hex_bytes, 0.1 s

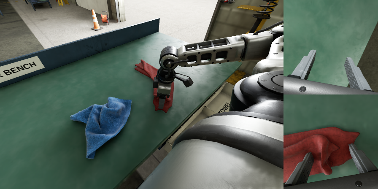R 91 419 377, 0 100 2, -20 2 -98, 72. L -426 226 -24, 0 100 0, 69 0 -72, 59. Base. Head -43 46. Camera 657, 0 72 70, 100 0 0

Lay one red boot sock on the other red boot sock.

7FE7FC811800800800584800800800800800800774800800800800800
